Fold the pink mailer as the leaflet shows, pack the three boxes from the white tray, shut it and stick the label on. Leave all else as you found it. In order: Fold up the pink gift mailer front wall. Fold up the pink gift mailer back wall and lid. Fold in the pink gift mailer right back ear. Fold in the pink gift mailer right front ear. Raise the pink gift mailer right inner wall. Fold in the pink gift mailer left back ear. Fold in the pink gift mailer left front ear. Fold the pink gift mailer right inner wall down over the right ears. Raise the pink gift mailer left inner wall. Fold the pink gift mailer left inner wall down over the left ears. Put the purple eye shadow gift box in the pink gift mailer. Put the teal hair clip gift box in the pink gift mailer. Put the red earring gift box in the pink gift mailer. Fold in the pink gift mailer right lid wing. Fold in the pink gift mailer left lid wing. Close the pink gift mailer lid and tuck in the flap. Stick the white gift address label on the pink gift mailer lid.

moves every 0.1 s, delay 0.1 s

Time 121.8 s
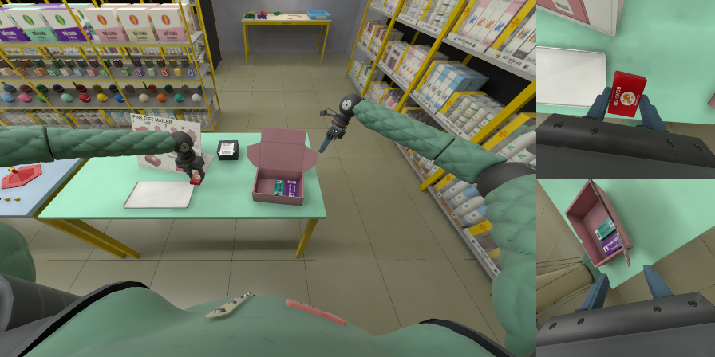C550 R559642411463591482539532586061e650589315 L416670392500600500599500486049e328559319 E506550

L557498501500499500500e534507540
L556498501e536508539
L556498501e539508539
L557499501e542510539
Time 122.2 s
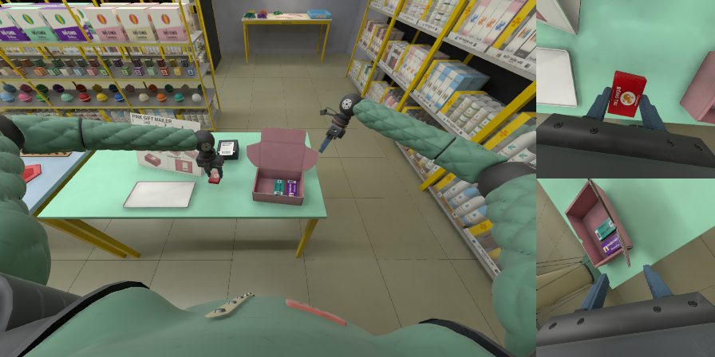C550 R559642411463591482539532586061e650589315 L436670393500600500599500487049e341561333 E506550

L556499502e541508536
L557499502e543508535
L556498501e544508533
L555498501e546511531
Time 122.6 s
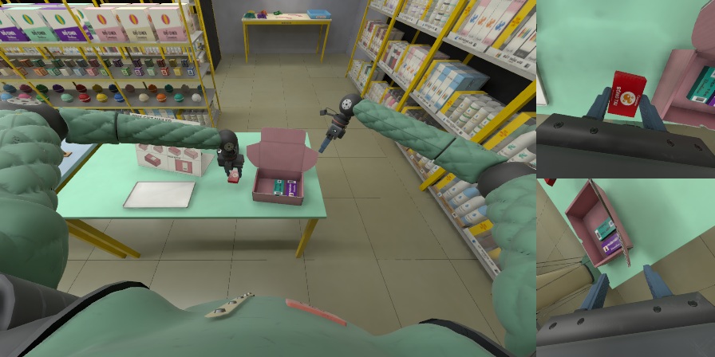C550 R559642411463591482539532586061e650589315 L459670394500600500599500487049e356563346 E506550

L556499501e548511530
L555499501e549509528
L555498502501500500500
L553498502
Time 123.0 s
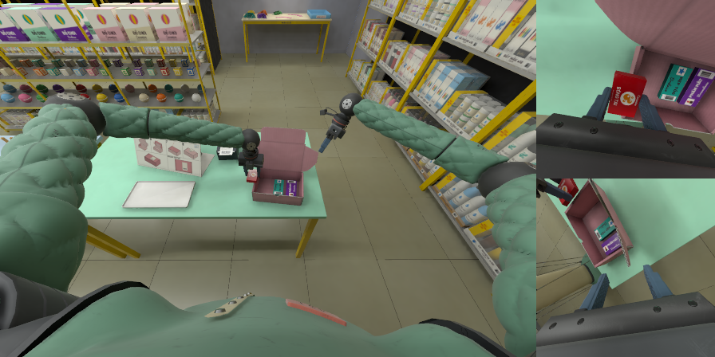C550 R558642411463591482538532586061e650588315 L482670395500600499599500487049e374566357 E506550

L534499500
hold
hold
L497498499
